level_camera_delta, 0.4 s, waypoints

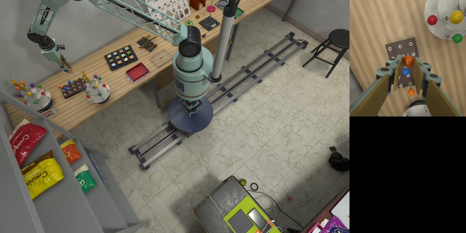R -872 1118 943, -2 100 3, 15 3 -99, 25. Base. Camera 2131, -5 91 42, 100 5 0

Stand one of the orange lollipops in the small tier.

R585429437498491493499 B500500500
